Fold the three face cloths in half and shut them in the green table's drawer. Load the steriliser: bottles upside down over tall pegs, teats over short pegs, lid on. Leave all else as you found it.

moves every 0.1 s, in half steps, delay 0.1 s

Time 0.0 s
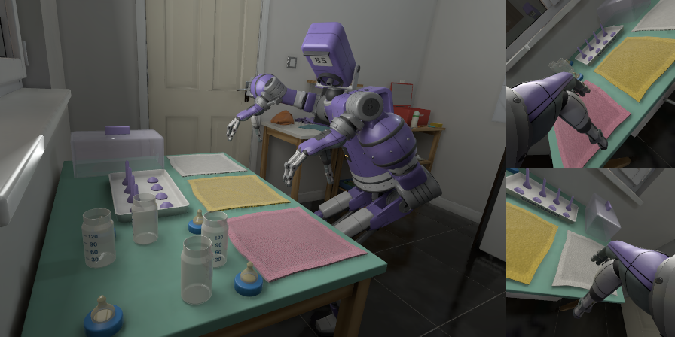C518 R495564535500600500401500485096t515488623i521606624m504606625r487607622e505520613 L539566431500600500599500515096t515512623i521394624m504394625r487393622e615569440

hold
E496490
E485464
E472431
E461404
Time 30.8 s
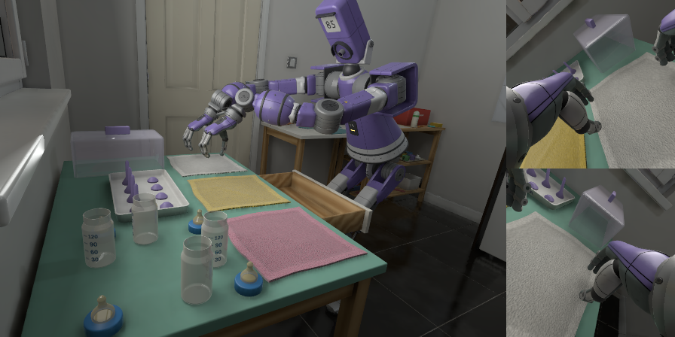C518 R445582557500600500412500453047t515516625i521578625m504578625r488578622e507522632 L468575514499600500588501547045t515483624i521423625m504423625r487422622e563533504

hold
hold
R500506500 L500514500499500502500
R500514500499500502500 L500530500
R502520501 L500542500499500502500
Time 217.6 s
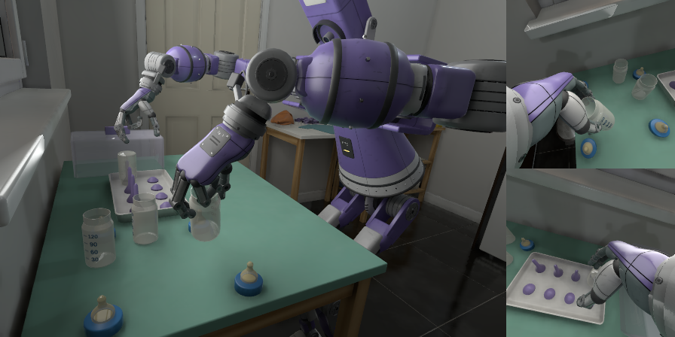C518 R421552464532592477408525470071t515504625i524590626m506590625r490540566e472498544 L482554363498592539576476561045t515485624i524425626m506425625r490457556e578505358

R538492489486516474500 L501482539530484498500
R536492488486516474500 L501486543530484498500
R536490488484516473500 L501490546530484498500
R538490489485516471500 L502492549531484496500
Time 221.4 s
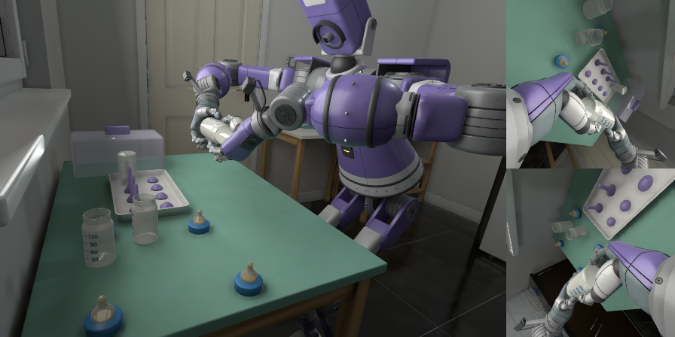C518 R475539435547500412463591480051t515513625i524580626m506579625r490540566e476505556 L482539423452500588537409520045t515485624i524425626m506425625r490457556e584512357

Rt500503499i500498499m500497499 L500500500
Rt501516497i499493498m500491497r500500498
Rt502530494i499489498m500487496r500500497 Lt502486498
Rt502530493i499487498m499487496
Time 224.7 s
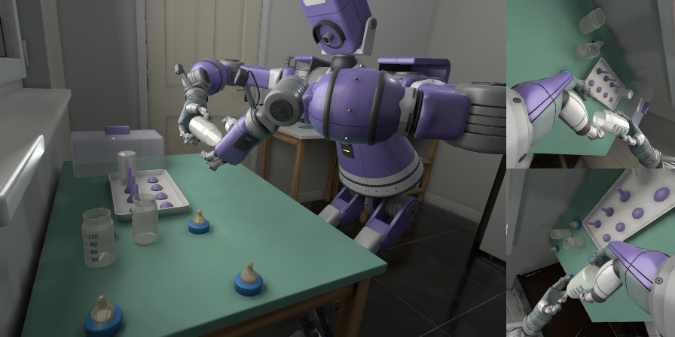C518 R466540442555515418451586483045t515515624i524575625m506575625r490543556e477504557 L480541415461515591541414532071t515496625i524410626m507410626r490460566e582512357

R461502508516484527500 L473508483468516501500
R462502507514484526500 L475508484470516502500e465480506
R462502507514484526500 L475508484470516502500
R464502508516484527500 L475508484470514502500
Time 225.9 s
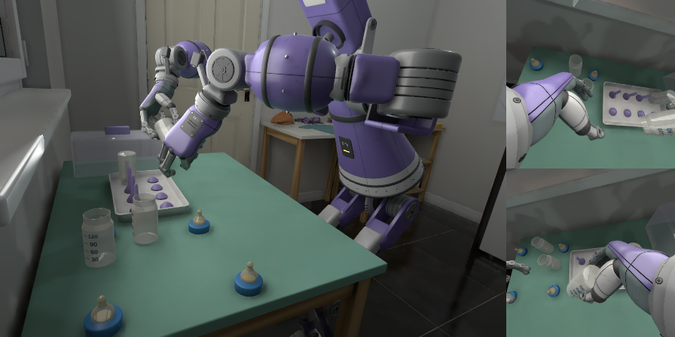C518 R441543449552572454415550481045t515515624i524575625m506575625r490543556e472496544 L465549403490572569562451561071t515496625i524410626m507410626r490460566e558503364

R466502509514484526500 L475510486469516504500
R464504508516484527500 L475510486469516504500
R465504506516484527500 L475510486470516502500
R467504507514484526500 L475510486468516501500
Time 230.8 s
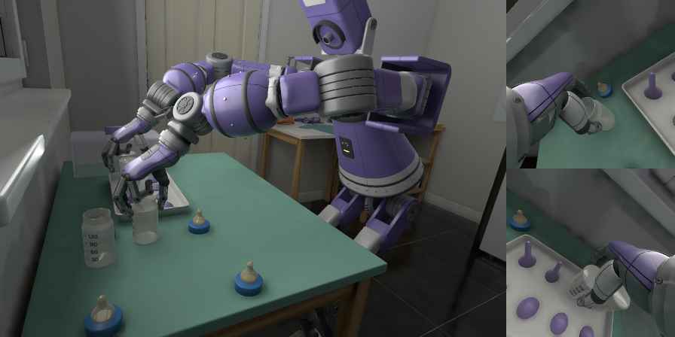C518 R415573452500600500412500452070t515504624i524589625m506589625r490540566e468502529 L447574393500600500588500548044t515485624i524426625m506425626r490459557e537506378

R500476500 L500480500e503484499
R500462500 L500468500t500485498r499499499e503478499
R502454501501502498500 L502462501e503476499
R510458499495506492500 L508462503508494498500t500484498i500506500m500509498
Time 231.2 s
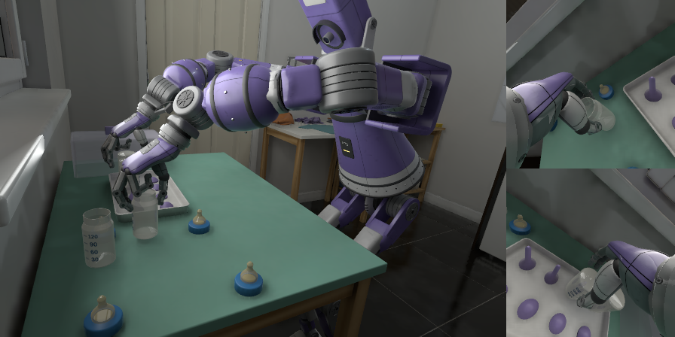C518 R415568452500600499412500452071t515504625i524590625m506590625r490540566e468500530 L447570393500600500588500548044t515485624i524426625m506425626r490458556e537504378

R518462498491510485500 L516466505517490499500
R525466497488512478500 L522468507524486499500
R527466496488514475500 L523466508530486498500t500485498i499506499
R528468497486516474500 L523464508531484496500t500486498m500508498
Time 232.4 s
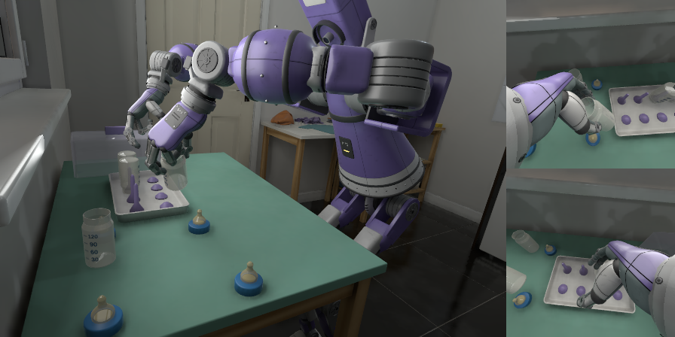C518 R434550450543584466410536476071t515504625i524590625m506590625r490540566e470497540 L460550401495584554569464563044t515485624i524426625m506425626r489457556e552500367

R531490501484516473500 L521490519530484498500
R533494500485516471500 L521494519530486498500
R533492500485516471500 L522494517531484496500
R533492500486514474500 L522490517531484496500
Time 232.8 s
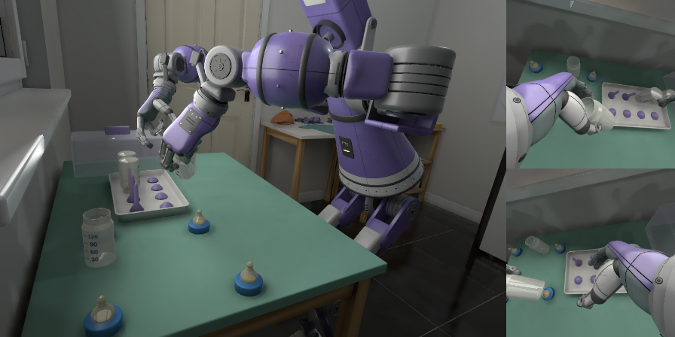C518 R441548449553569451416551482071t515504625i524590625m506590625r490540566e472498544 L465548406488570571561449561044t515485624i524426625m506425626r489457556e558502364

R533492500486516474500 L524492518530484498500
R533492500484516473500 L525492521532484499500
R533492500484516473500 L525492521532484499500
R533492500486516474500 L522492517530486498500
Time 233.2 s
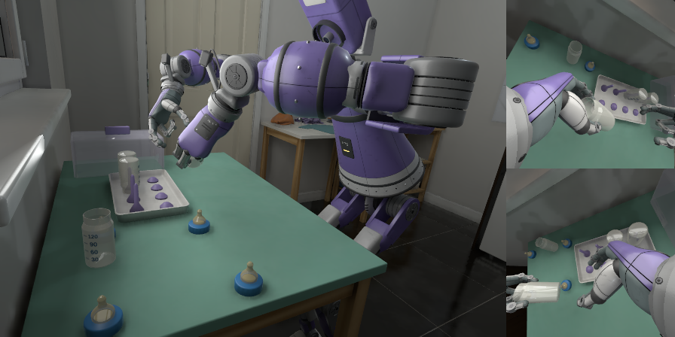C518 R449545449558552438426565485071t515504625i524590625m506590625r490540566e473501550 L470545410479552583553434554044t515485624i524426625m506425626r489457556e565506361

R533492500486516474500 L523492520530486498500
R535492501486516474500 L523492520530484498500
R535492501484516473500 L525494521530484498500
R534492498484514473500 L523494520530484498500
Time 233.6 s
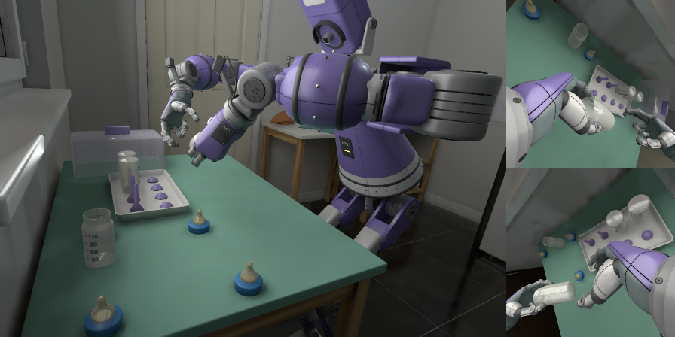C518 R456543448558533425438577486071t515504625i524590625m506590625r490540566e476504556 L474542415469532590546422544044t515485624i524426625m506425626r489457556e572509359

R534494498487514472500 L523494520531484496500
R534494498487516472500 L522492521530484498500
R533494500486516474500e516504527 L522494521530486498500
R529494500487512480500 L520494518524488499500
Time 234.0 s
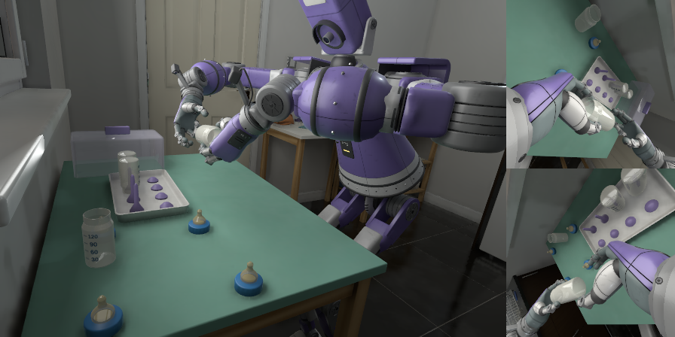C518 R464540447553512416453587483071t515504625i524590625m506590625r490540566e479507562 L479540420458512590540413530044t515485624i524426625m506425626r489457556e579512357

R524494496491510485500 L516496513518490498500
R523498484 L509498508510496499500
R521498471498502496500
R520500463498500499500
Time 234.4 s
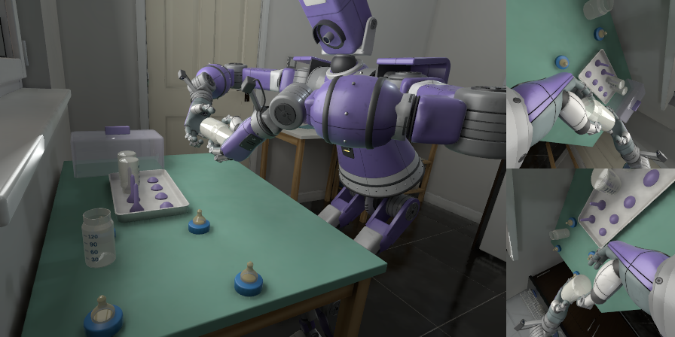C518 R469539446547501412462590480071t515504625i524590625m506590625r490540566e480507564 L482539423452500588537409520044t515485624i524426625m506425626r489457556e584514357

R518502464
R517500470
R514498475
R511500483
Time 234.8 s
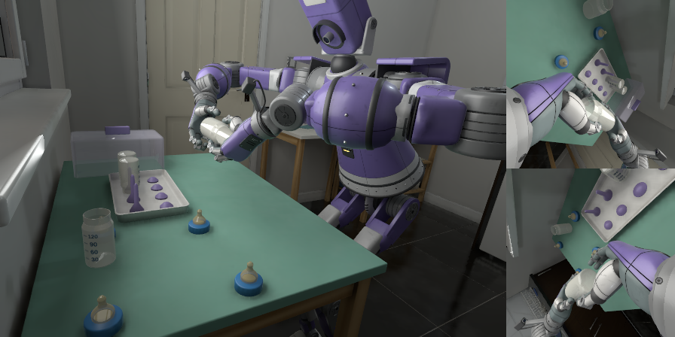C518 R473539438547500412463591480071t515504625i524590625m506590625r490540566e477506558 L482539423453500588537409520044t515485624i524426625m506425626r489457556e584514357

R506500487
hold
R501500498
hold
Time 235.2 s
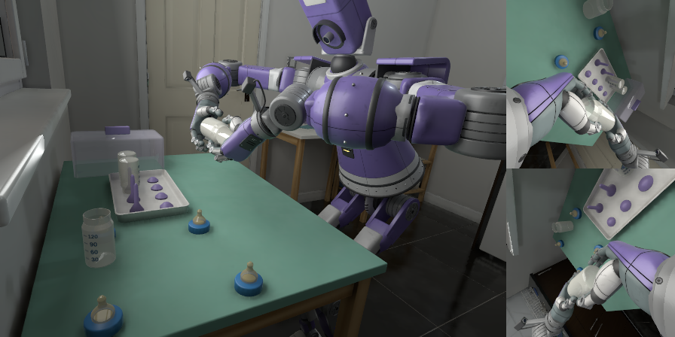C518 R475538435548500412463590480071t515504625i524590625m506590625r490540566e476505556 L482539423453500588537409520044t515485624i524426625m506425626r489457556e584514357

hold
Rt500502500i500497500m500497500
Rt500508500i500492500m500492500
Rt500511500i500488500m500488500
Rt500511500i500488500m500488500
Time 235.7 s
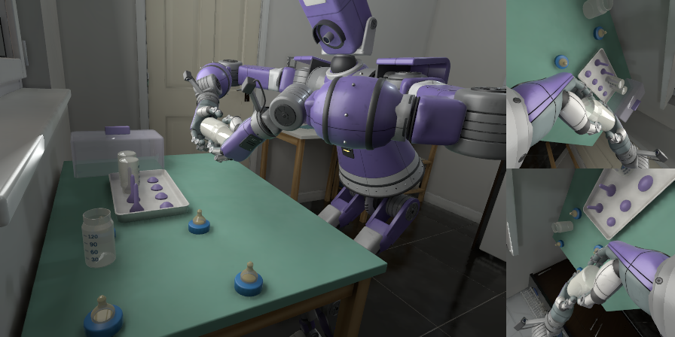C518 R475539435547500412463590480062t515508625i524585625m506585625r490540566e476505556 L482539423453500588537409520044t515485624i524426625m506425626r489457556e584514357

Rt500510500i500495500m500495500
Rt500503500i500495500m500495500
Rt500505499m500497499r500500499
Rt501517497i499491498m500490497r500500497
Rt502529493i498487497m500486495
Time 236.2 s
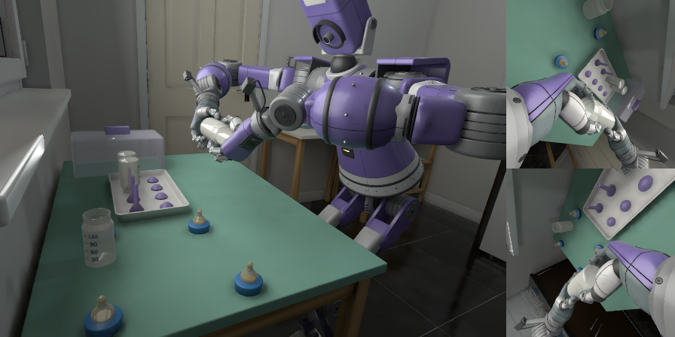C518 R475539435547500412463590480046t515515625i524575626m506576626r490540566e476505556 L482539423453500588537409520044t515485624i524426625m506425626r489457556e584514357

Rt502527494m500487496r500500497
Rt502527494i499487498m500486497r500500497
Rt502524495i499488498m500487497 Lt501486498i500505499m500509497
Rt502522495i499489498m500488497r500500497
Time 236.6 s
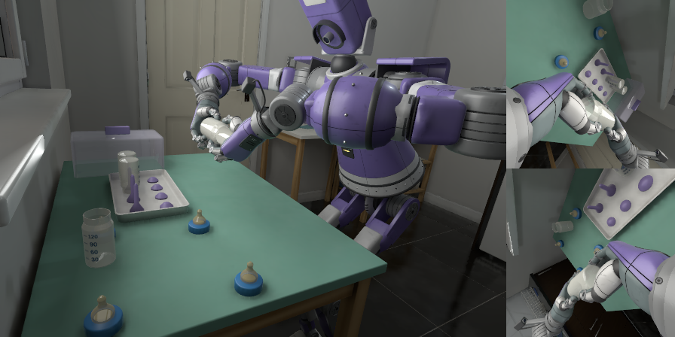C518 R475539435548500412463590480043t515516624i524574625m506575625r490540561e476505556 L482539423453500588537409520044t515485624i524426625m506425626r489457556e583514357

Rt501518497i499492499m500491498r500501497 Lt500490499i500504499m500506498
Rt501515498i499493499m500492498 Lt500496500i499501500m500502500
Rt500513498i499494499r500501498 Lt500501500i499499500m500499500
Rt500512498m500493498r500501498 Lt500501500i500499500m500499500
Ri499495499 Lt500502500i500498500m500498500
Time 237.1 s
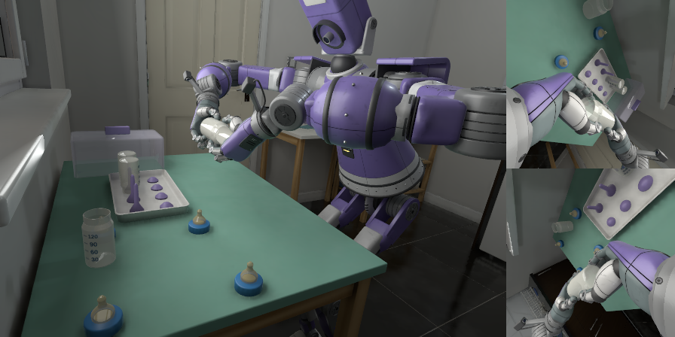C518 R475539435547500412463591480044t515516624i524574625m506575625r490541558e476505556 L482539423453500588537409520047t515486624i524424625m506424626r489457556e584514357

Rr500501499 Lt500502500i500498500m500498500
Rt501514498i499494499r499501499 Lt500505500i500493500m500493500r500501502
Rt501515498i499493499m500492498 Lt500509500i500488500m500489500r500501505
Rt501516498 Li500489500m500490500
Lt500504500r501501506
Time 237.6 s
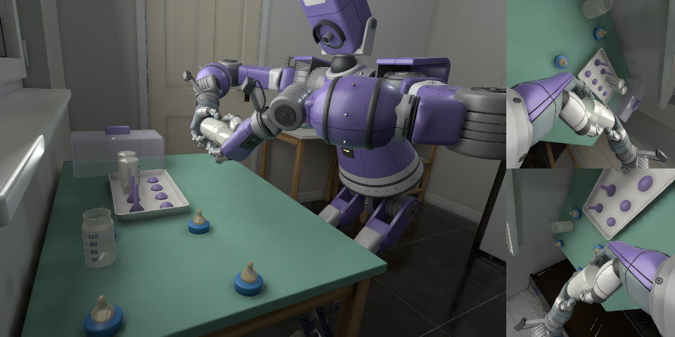C518 R475539436547500412463591480044t515515624i524574625m506575625r489543556e476505556 L482539423453500588537409520059t515492624i524417626m506417626r489458558e584514357

Lr501501505
Lr501501505
hold
Rt501514498
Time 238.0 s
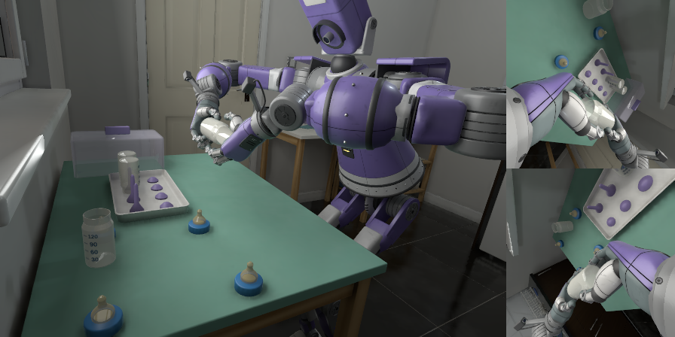C518 R475539435547500412463591480044t515516624i524574625m506575625r489543556e476505556 L482539423453500588537409520070t515496624i524411625m506411626r490460565e584514357

hold
hold
R496500507 L504500493t500501500i500499500m500499500
R491500513 L507500485
R489500521 L511500479
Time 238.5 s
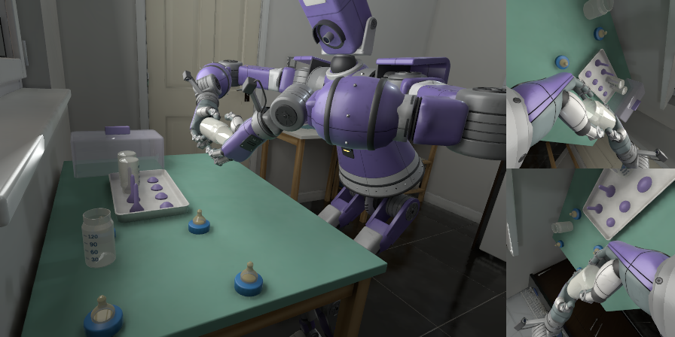C518 R474539436547500412463591480044t515515624i524574625m506575625r489543556e476505556 L482539422453500588537409520070t515496624i524410625m506411626r490460566e584514357

R486500525502498501500 L512500474e520494499
R480502516505494508500e502494504 L497502472492504502500
R476502504509490515500e495488490 L480504473483510501500
R471500498512488522500e490488479 L468508472476514501500
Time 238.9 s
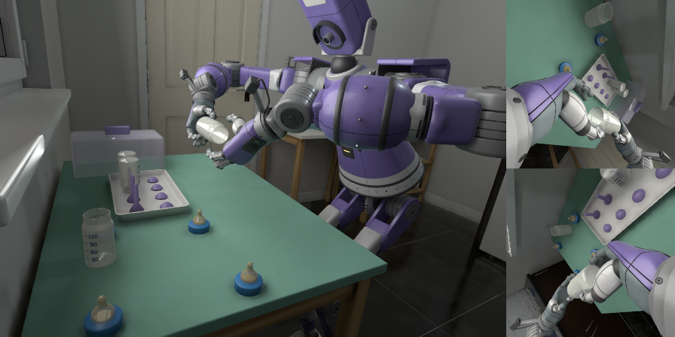C518 R471539440550504413460589481044t515515624i524574625m506575625r489543556e477506559 L483539416454504589538411523071t515496624i524410625m506410626r490460566e587513357

R469502496512484525500e488486475 L466508468470514502500
R469502496514484526500e488482475 L466508468470516502500
R469502496516484527500e489482474 L464508467470516502500
R467502495514484526500 L464508467470516502500
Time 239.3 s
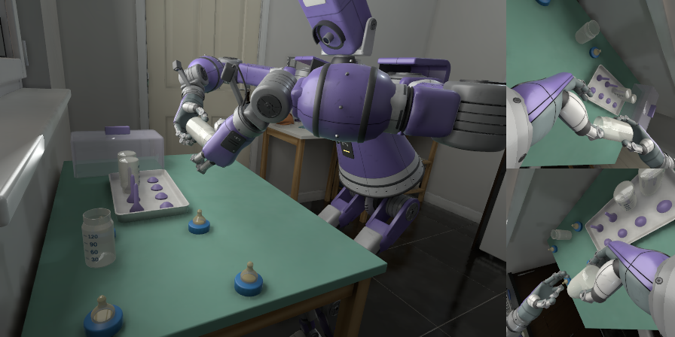C518 R464540440557523421445582484044t515515624i524574625m506575625r489543556e475503554 L476542409465522591543417537071t515496624i524410625m506410626r490460566e579512357

R467502495514484526500 L464510467468516501500
R467502495516484527500 L463508469467514503500
R469500496516486527500 L465508470469514504500
R471502498514486526500 L466510468470516502500
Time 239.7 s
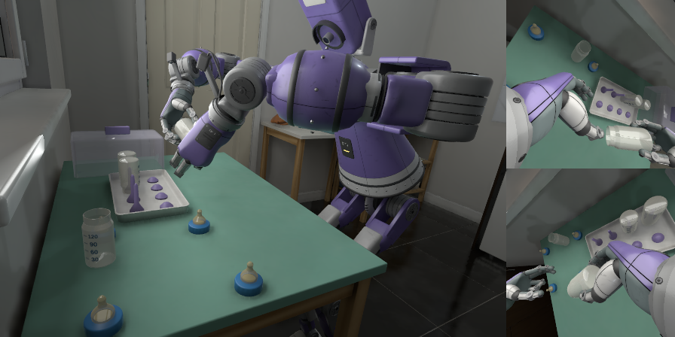C518 R457541440560543432432572485044t515515624i524574625m506575625r489543556e473499548 L468544402476543587549429549071t515496624i524410625m506410626r490460566e569509359

R469502496514484526500 L463510469470516502500
R470502495514484526500 L463508469470514502500
R470502495513484528500 L463508469470514502500
R470504495513484528500 L465510470470516502500
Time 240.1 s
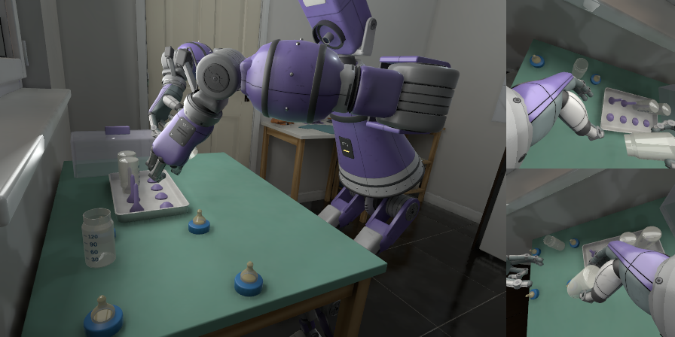C518 R450543439557561445421559483044t515515624i524574625m506575625r489543556e471496541 L461547394485562577557442558071t515496624i524410625m506410626r490460566e559508363

R472504496514484526500 L466510471469516504500e461486520
R472502496516484527500 L465508470469516504500e464482522
R472502496516484527500 L465510470470514502500
R472504496514484526500 L465510470470514502500
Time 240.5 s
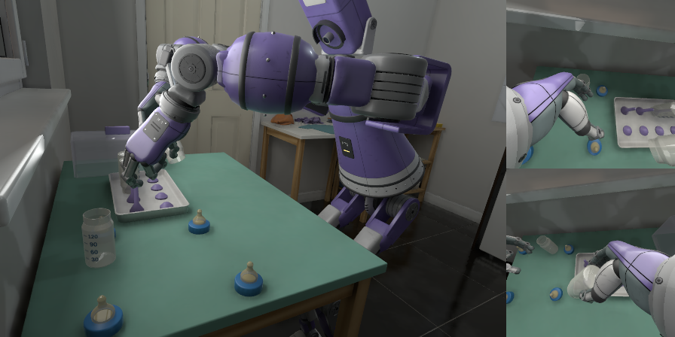C518 R444544439548578460413543478044t515515624i524574625m506575625r489543556e470493535 L453550387493577563566456561071t515496624i524410625m506410626r490460566e550505368

R472506496514484526500 L465512470469516504500
R472502496513486528500 L464510472469516504500
R472504496515484529500 L464510472467516503500
R472506496514484526500 L467512474470516502500
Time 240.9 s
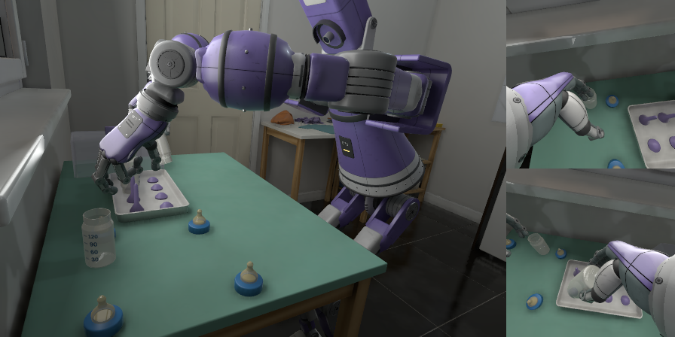C518 R437545439536590474408528471044t515515624i524574625m506575625r489543556e470491530 L446553380498590544574472561071t515496624i524410625m506410626r490460566e542504374

R472506496514484526500 L467514474470516502500
R473510494514484526500 L468518479469514504500
R473512494514484526500e501492477 L469520485469514504500
R474516493514484526500e501494477 L473522490470516502500
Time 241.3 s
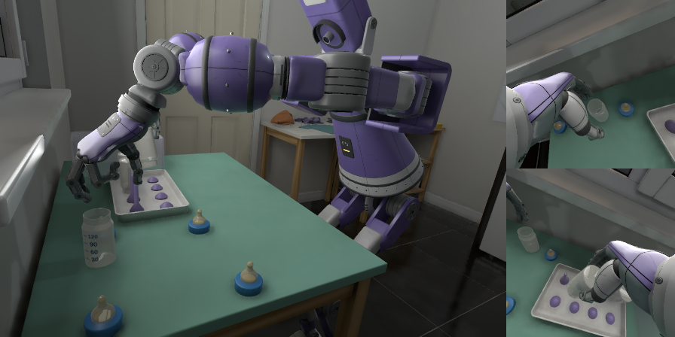C518 R430547438520597488408514462044t515515624i524574625m506575625r489543556e469490525 L439556374500597523581487557071t515496624i524410625m506410626r490460566e535505380

R474518493513486528500e501494477 L476524494470516502500
R478518493511488524500e499502483 L479522496475512503500
R482514495509490515500e499506487 L482520498482510502500
R489508495505494508500e499502490
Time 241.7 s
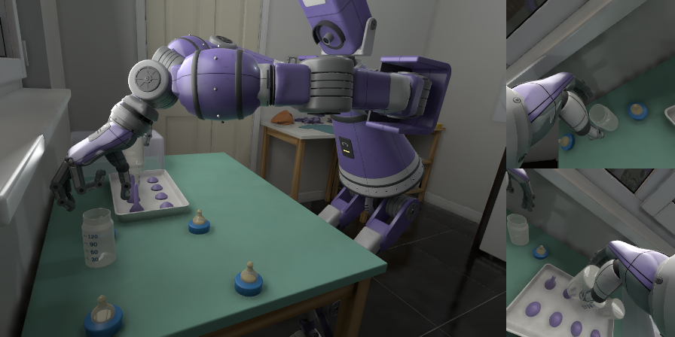C518 R424551437502600499412502453044t515515624i524574625m506575625r489543556e470489520 L434561372501600503587498549071t515496624i524410625m506410626r490460566e530507385

L497504501
hold
hold
hold
hold
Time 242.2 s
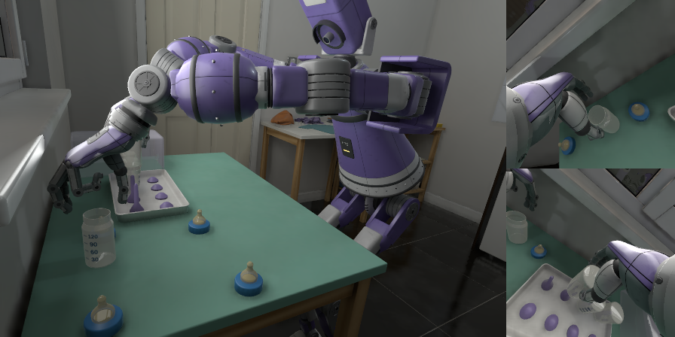C518 R423552437500600500412500452044t515515624i524574625m506575625r489543556e469489519 L433562372500600501588500548071t515496624i524410625m506410626r490460566e529508386

R500516500 L500510500
R502532501 L500520500
R502544501 L500528500
R500546500t500514498i500494499 L500532500
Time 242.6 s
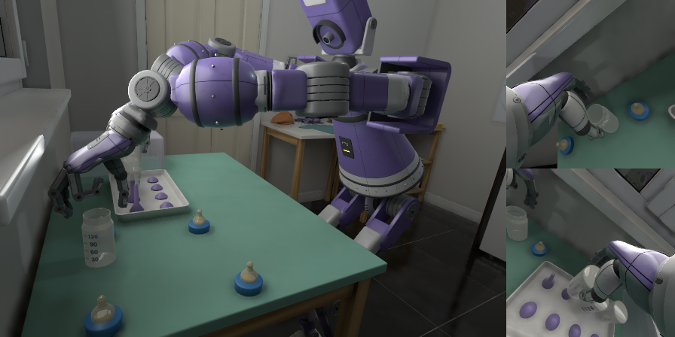C518 R423557437501600500412500452044t515515624i524574625m506575625r489543556e469491519 L433565372500600500588500548071t515496624i524410625m506410626r490460566e529509386

R501548498 L500534500
R498548499 L500532500
R500542500 L500526500
R500532500 L500518500
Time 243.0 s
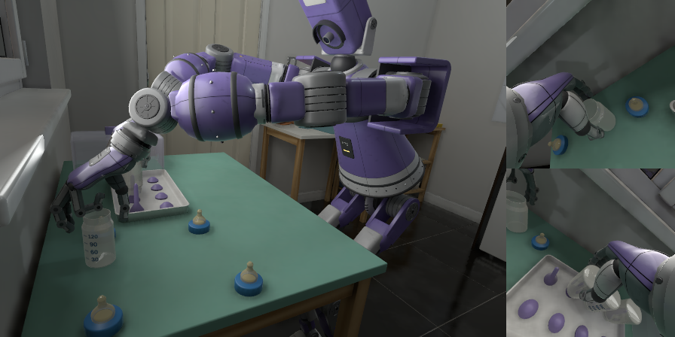C518 R423567437501600500412500452044t515515624i525574625m506575625r489543556e468496518 L433572372500600501588499548071t515496624i524410625m506410626r490460566e529513386

R500522500 L500510500e501496503
R500516500 Le499494502
R500512500
R500508500
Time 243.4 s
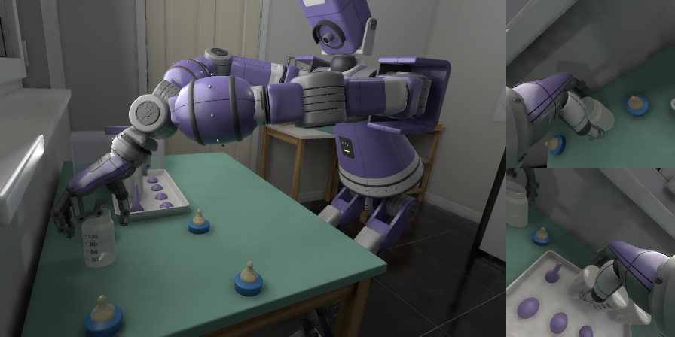C518 R423572437501600500412500452044t515515624i525574625m506575625r489543556e468499517 L433574372500600501588500548071t515496624i524410625m506410626r490460566e529513387

R500504500
hold
hold
R500502500t500507499i499497499m500496499 Lt500495500i500505500m500506500
Rt500501500i500500501m500499500 Lt500489500i500511500m500511500
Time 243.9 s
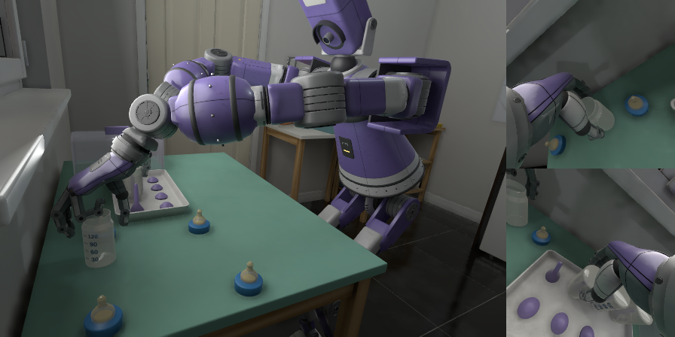C518 R423572437500600500412500452044t515515624i525574625m506575625r489543556e468500517 L433574372500600501588500548071t515496624i524410625m506410626r490460566e529513387

Rt500499500i500501500m500501500 Lt500488500i500512500m500512500
Rt500499500i500502500m500502500 Lt500489500i500511500m500511500
Rt500498500i500502500m500502500 Lt500497500i500505500m500506500
Rt500497500i500503500m500503500 Lt500501500i500501500m500501499
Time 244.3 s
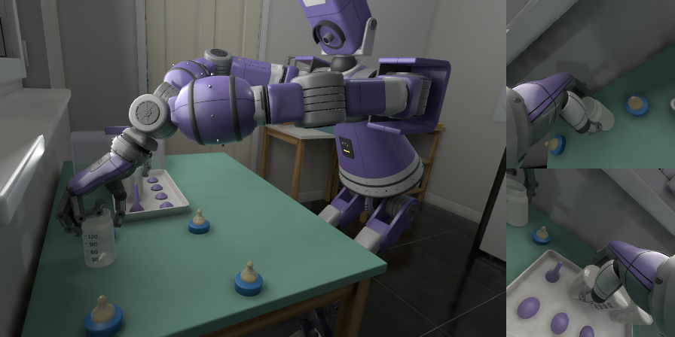C518 R423573437500600500412500452048t515513624i525576625m506577625r489543556e468500517 L433574372500600501588500548047t515485625i524423626m506423626r490460566e529513387

Rt500492500i500509500m500508500r500499504 Lt501489498i499504499m500505498r500500499
Rt500491500i499512500m500511500r501498506 Lt502476495i499510498m500510496r500500497
Rt500494500m500509500r501498508 Lt502469492i499514497m500514496
Lt501473493r500500497
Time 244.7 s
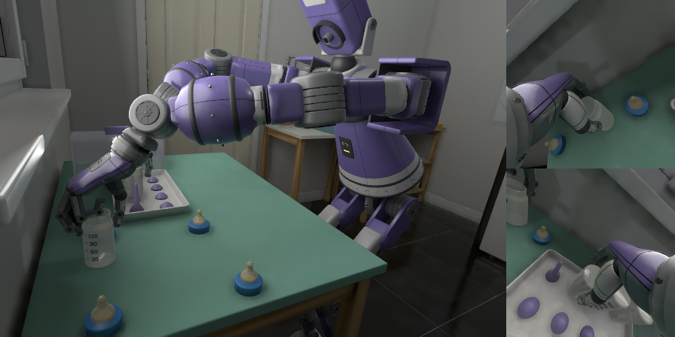C518 R423573437500600500412500452066t515505624i524586626m506586625r490541560e468500517 L433574372500600501588500548044t516483624i524425625m506424625r491460564e529513387

Rr500499504 Lt501474494i498515497m499515496r500500497
Rr500500502 Lt501477495i498513498m499514497
Lt501479496i499512498m500513497r500500497
Lt501481497i499509499m500511498
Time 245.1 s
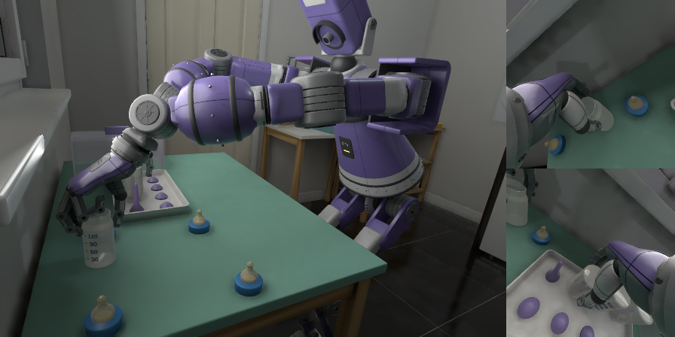C518 R423573437500600500412500452070t515504624i524589626m506589625r490540565e468500517 L433574372500600501588500548043t515483624i524425625m506424625r491460561e529513387

Lt501484498i499508499m500510498r499500497
Lt501486498i499507499m500508498
Lt501488498i499506499m500507498r500499498
R500494500t500499500i500501500m500501500 L500496500t501489498i500505499m500506498
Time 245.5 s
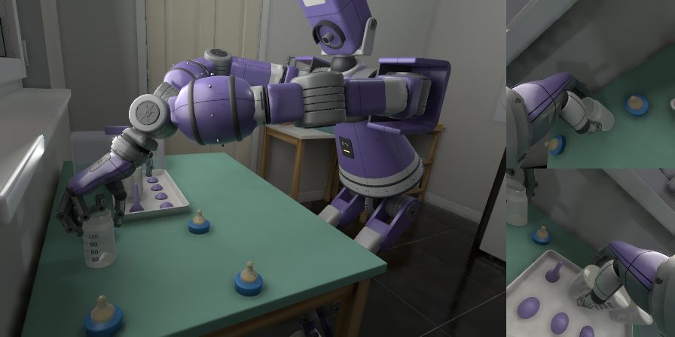C518 R423573437500600500412500452070t515504624i524589626m506589625r490540566e468500517 L433574372500600501588500548044t515484625i524426625m506425626r490460558e529513387

R500482500 L500486500r500499499
R500468500i500501500m500501500 L500474500t501486498r500499499
R500458500 L502464501t501483498i499507499m500508499r500499499
R506456499498502496500e505470503 L509462504503498499500t501482497m500509498r500499499
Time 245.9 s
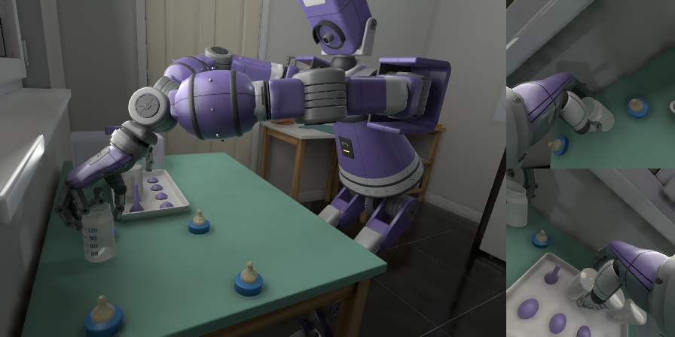C518 R423568437500600500412500452071t515503624i524590626m506590625r490540566e468498517 L433570372500600501588500548044t515485624i524426625m506425625r490458556e529512386

R516462498495508490500e505476508 L520464510513492499500i499508499
R523464498490512482500 L530466517523488498500t501484498
R524466499488514475500 L534466517527486499500i499507499
R526468500486516474500 L537466520530484498500t501485498m500508498
